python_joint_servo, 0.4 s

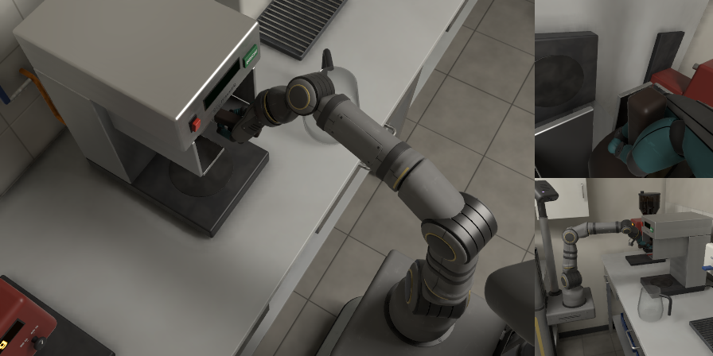R joints 63 -2 50 91 36 53 -144, 546 -35 296, 83 -30 -46, 6 88 -47, 0, tips 10 40 100, 17 37 101, 4 42 103. Torso joints 520. Camera 125 445 1238, 27 -38 -88, -84 -54 -2
arm.servo_j([1.102, -0.043, 0.872, 1.581, 0.623, 0.919, -2.515])
arm.gripper.move(0.000)
arm.move_thumb(0.010, 0.040, 0.100)
arm.move_index(0.017, 0.037, 0.101)
arm.move_middle(0.004, 0.042, 0.103)
torso.move(0.520)

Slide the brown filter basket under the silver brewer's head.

arm.servo_j([1.094, -0.042, 0.891, 1.567, 0.527, 0.909, -2.444])
arm.move_thumb(0.020, 0.067, 0.083)
arm.move_index(0.016, 0.024, 0.093)
arm.move_middle(0.005, 0.026, 0.092)
